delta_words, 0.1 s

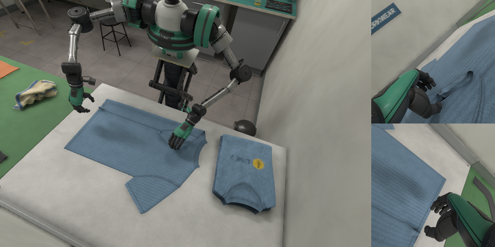R -465 738 625, 14 92 36, -35 39 -85, 42, tips 15 18 124, 21 75 125, 4 75 126, -13 76 121, -28 78 109. L 3 824 461, -22 94 -27, 60 35 72, 42, tips 15 -18 124, 21 -75 125, 4 -75 125, -13 -76 122, -27 -78 109. Base. Camera 856, 6 81 58, 100 -7 0

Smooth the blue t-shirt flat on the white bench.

R right 0 open 1t500500500i500500500m500501500r500500500l500500500 L left 7 near 9 tipaway 0t500500500i500500500m500500500r500500500l500500500 B500500500
